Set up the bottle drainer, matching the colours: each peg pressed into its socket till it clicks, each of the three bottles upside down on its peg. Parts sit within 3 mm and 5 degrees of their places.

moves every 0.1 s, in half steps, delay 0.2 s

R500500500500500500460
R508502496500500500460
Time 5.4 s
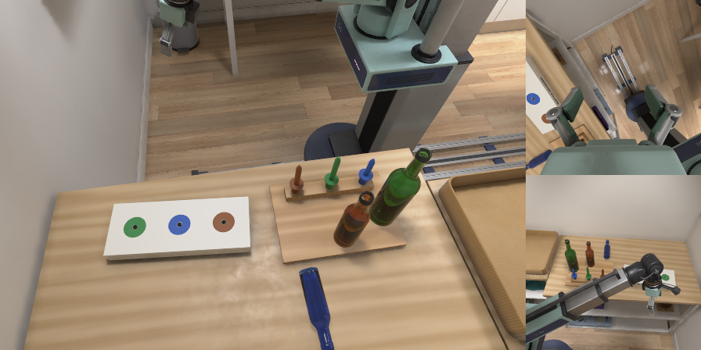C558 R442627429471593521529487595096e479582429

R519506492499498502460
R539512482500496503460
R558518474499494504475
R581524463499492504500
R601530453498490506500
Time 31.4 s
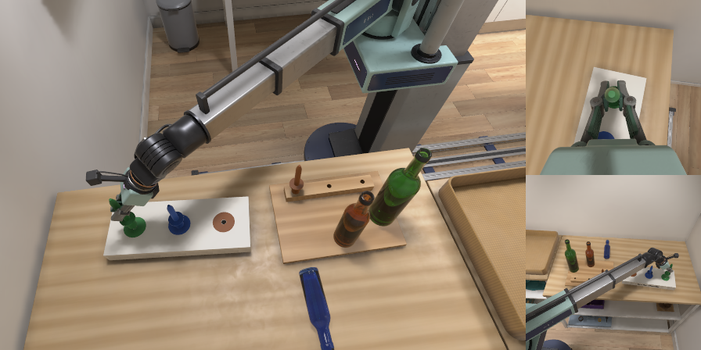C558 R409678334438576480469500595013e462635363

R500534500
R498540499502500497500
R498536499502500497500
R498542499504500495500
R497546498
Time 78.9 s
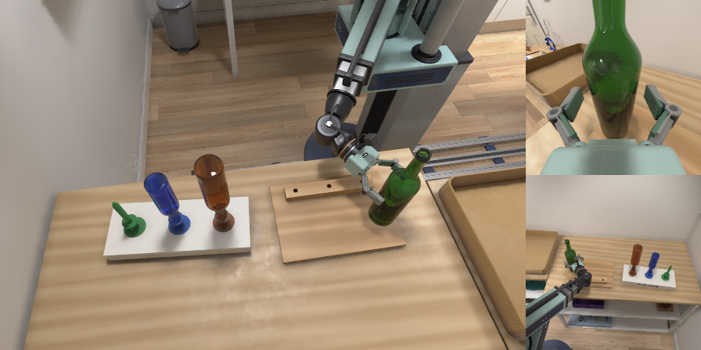C558 R581677348568514428428500431095e552661410

hold
hold
R501500498
hold
hold
R500500500500500500460
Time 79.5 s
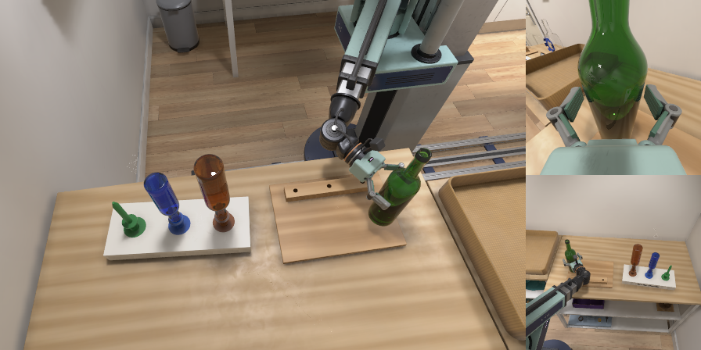C558 R583677345568514428428500431095e554662408

R500500500500500500460
R500500500500500500460
R500500500500500500460
R500500500500500500460
R500500500500500500490
R500500500500500500490
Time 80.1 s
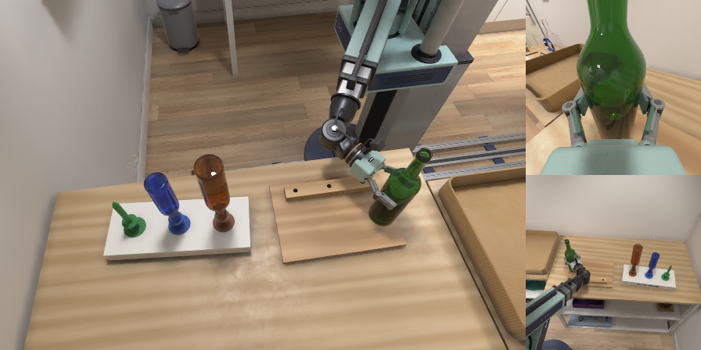C558 R583677345568514428428500431071e554662408

R500500500500500500490
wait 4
R500486500
R500470500
R492444501502500497500
R482424501503500490500
R459412501508502476500
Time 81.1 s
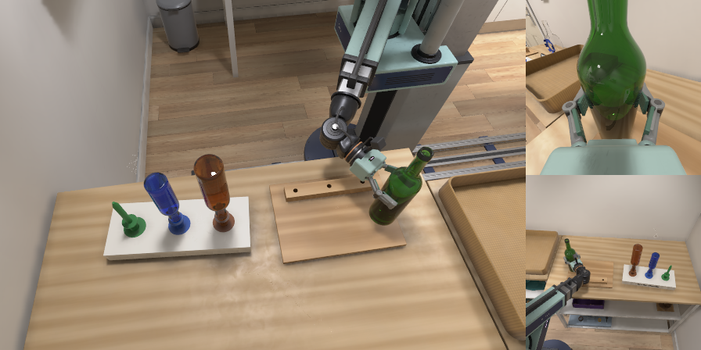C558 R583674345568514428428500431071e554660408

R439410501512504464500
R423416499515504456500
R416424499515504454500
R413432499516504452500
R410436500516504452500
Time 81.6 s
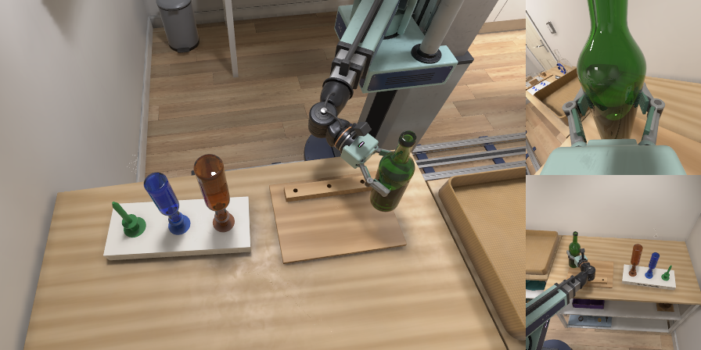C558 R572657345569506428429521433071e546650408

R410438500518504453500
R408440498518504453500
R407442500518504453500
R406442499516504452500
R406444499516504452500
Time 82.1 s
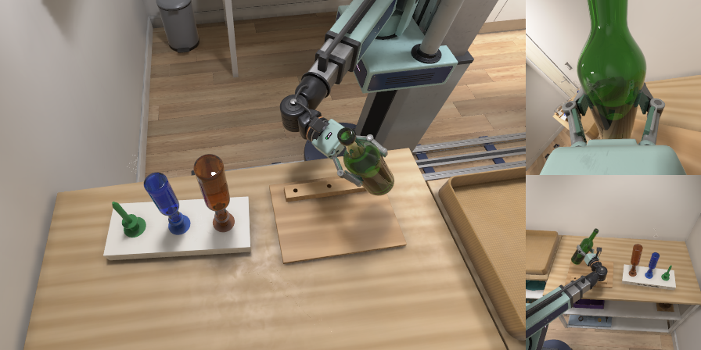C558 R554645345567492426439552440071e531646408

R404446497516504452500
R403446499516504452500
R403446499516504452500
R403448499516504452500
R403448499516502452500
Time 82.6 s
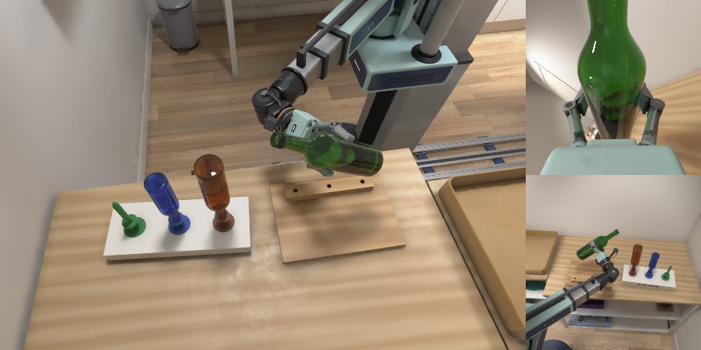C558 R534633345560480423460577449071e517643408

R401450498516502452500
R401450498515502454500
R400452497515504454500
R400454497516504452500
R400456497516504452500
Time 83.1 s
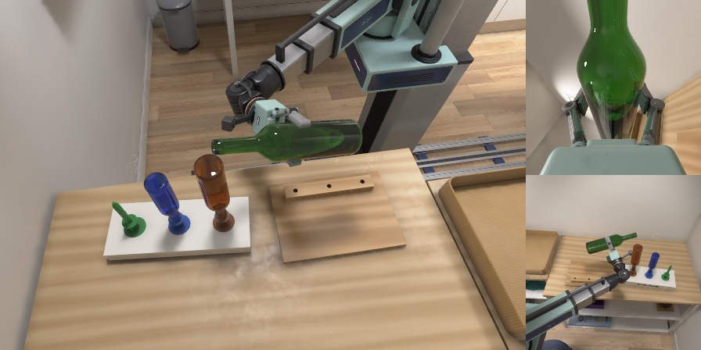C558 R513623344550471419489591460071e503639408

R400460497516502452500
R398462495515502451500
R398468495515502451500
R398472495515502451500
R399476494516502452500
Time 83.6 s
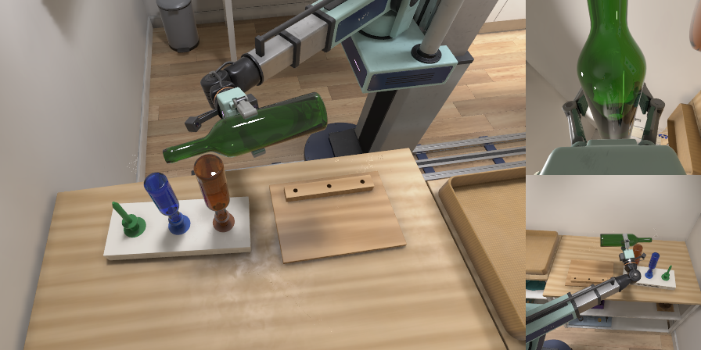C558 R492615343538465414520594471071e490634409

R399480491516504452500
R400486489516504452500
R401492488513504452500
R401498488513502452500
R400500487513502452500
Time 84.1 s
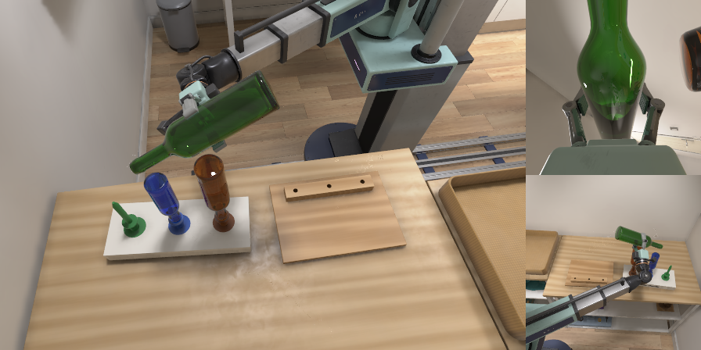C558 R471611342524465409551584481071e478631409

R401504485515502451500
R401506485515502451500
R404510485515502451500
R404512485513502452500
R405514483513502452500
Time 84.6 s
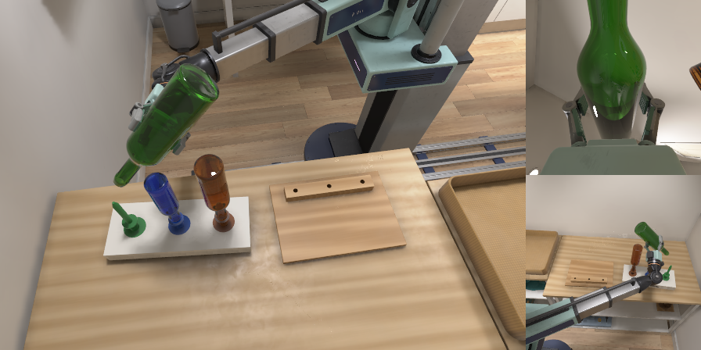C558 R450612339511468406577562488071e465630407

R405516483512504451500
R405518483512504451500
R405520483512504451500
R408520483513502452500
R415520483511502456500
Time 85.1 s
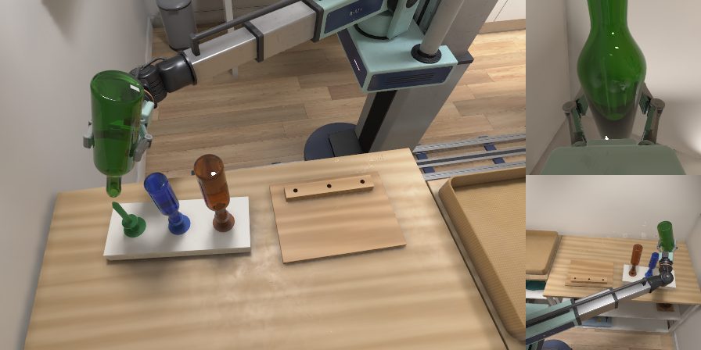C558 R430615335499476403594533491071e453629405

R427518487509502462500
R442514491507502470500
R456510495506502479500
R471506495504502485500
R482502497
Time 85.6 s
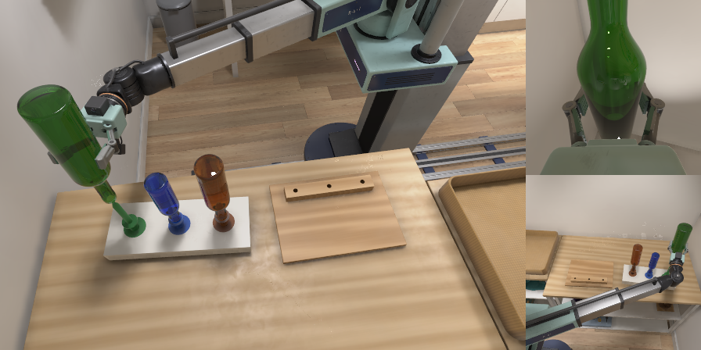C558 R414620332492484402599505491071e440629402

R492500497501500496500
R498498499501500498500
hold
hold
hold
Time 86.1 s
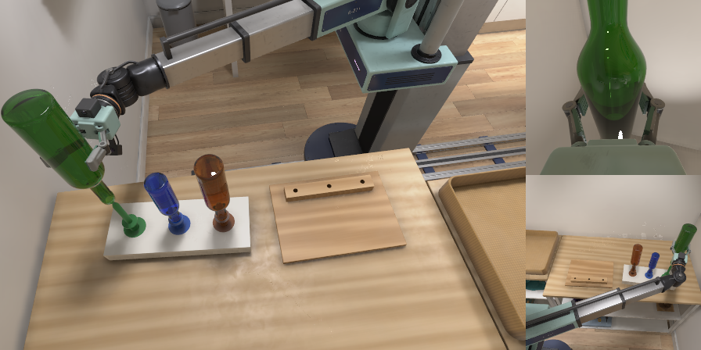C558 R411621331491486401600500491071e437629401

R500498500
hold
R502506501
R500514503
R500522503
R500526503
R502532501
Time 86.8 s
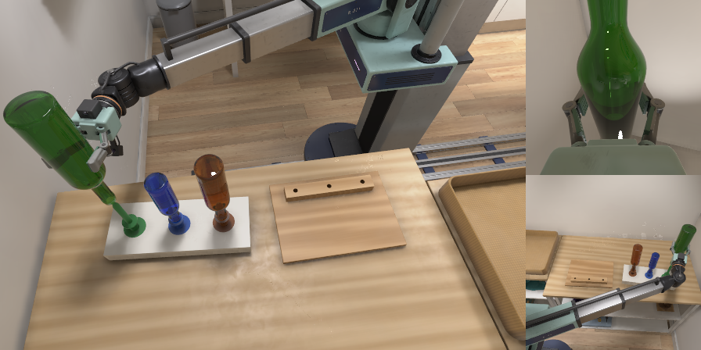C558 R411622331491486401600500490071e437629401

R500538500
R500550500
R500562500
R500576500
R501586498
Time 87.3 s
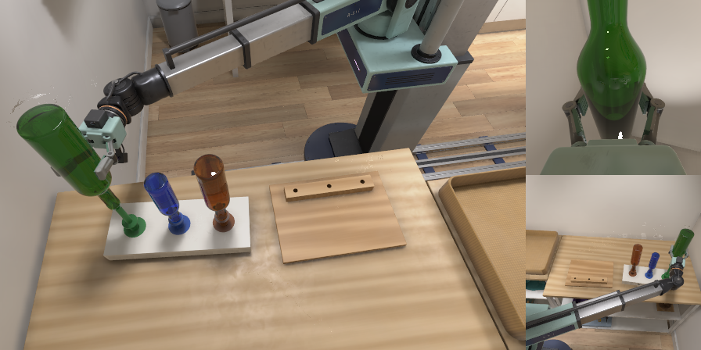C558 R411630332491486401600500490071e437636401

R501582498
R503574500
R502556501
R502540501
R500524500
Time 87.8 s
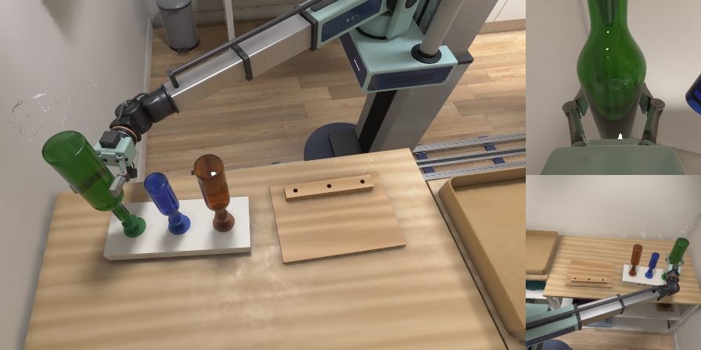C558 R411647332491486401600500490071e437651401

R500516500
hold
hold
hold
R500500500500500500524
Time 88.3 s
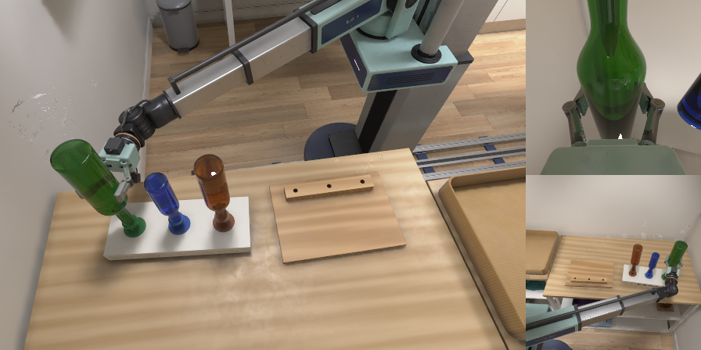C558 R411652332491486401600500491071e437656401

hold
hold
hold
hold
hold
hold
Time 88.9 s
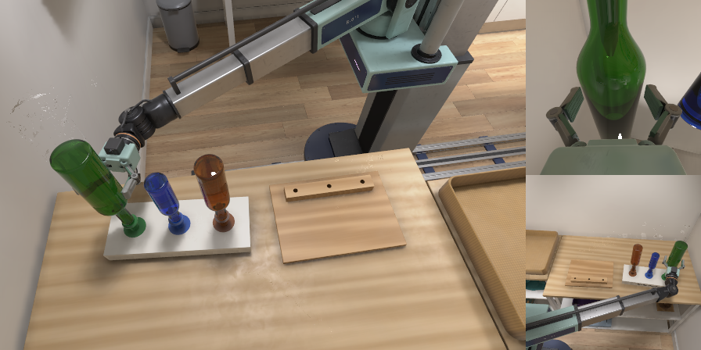C558 R411652332491486401600500491096e437656401

hold
R502502517
R504504538
R507508570
R509508597
R512506617
R513500622
R511490611
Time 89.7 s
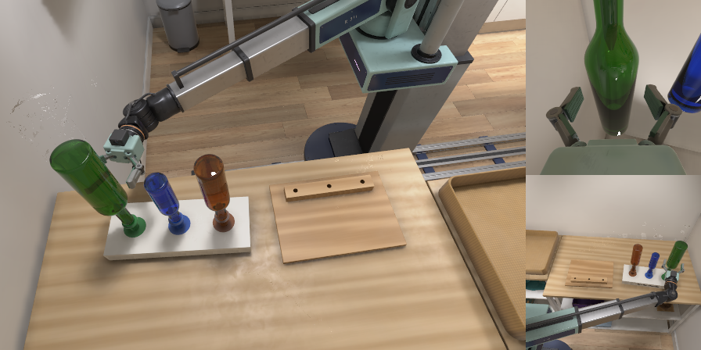C558 R412653341491486401600500490096e438657409

R510480593
R505472569
R505468546
R502472527
R502480511
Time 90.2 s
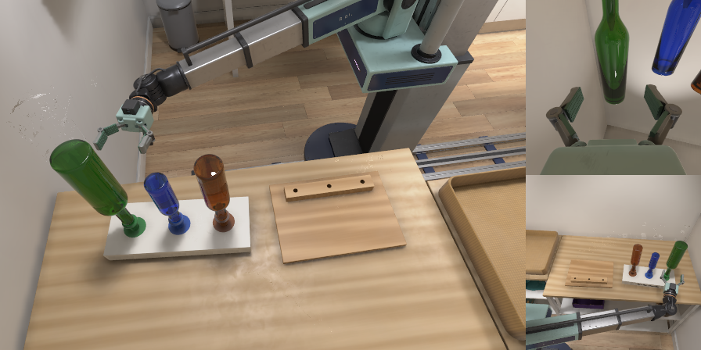C558 R414651363491486401600500490095e442655429

R501490506
hold
hold
hold
hold
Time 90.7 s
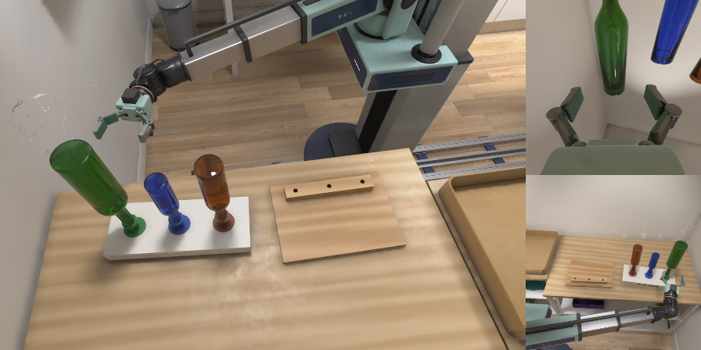C558 R414647366491486401600500491096e442651432

hold
hold
hold
hold
hold
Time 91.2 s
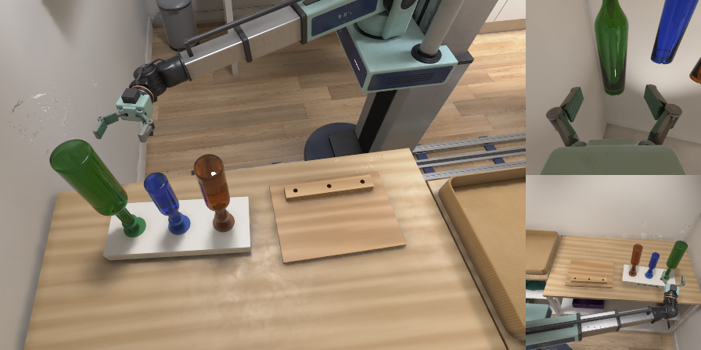C558 R414647366491486401600500491095e442651432

hold
hold
hold
hold
hold
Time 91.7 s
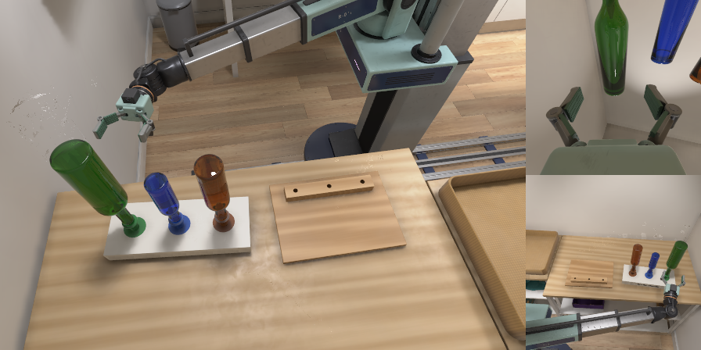C558 R414647366491486401600500491095e442651432

done
